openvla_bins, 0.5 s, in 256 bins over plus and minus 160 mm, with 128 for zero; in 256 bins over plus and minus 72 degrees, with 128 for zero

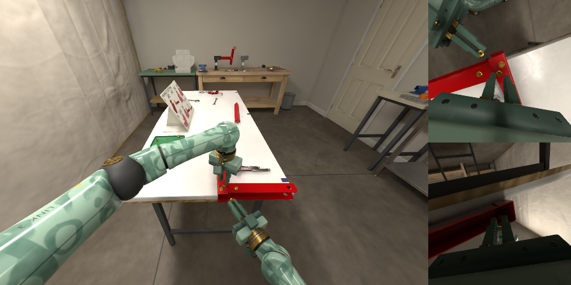R 72 234 544, -49 -51 71, -87 28 -40, 10. L 39 144 560, 1 82 58, -84 -31 44, 18. Base. Head 0 35. Camera 531, 0 -82 -57

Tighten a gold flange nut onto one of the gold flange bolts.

126 125 131 128 128 128 0 128 128 128 128 128 128 41 128 128 128 128 128
